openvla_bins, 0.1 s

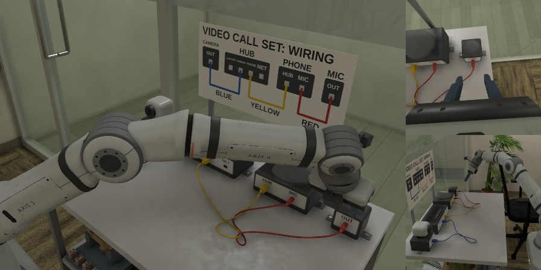R 298 151 783, 32 56 76, 76 33 -56, 45. Base. Camera 668, 1 -86 -50

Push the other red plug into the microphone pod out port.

127 124 124 128 128 128 105 128 128 128
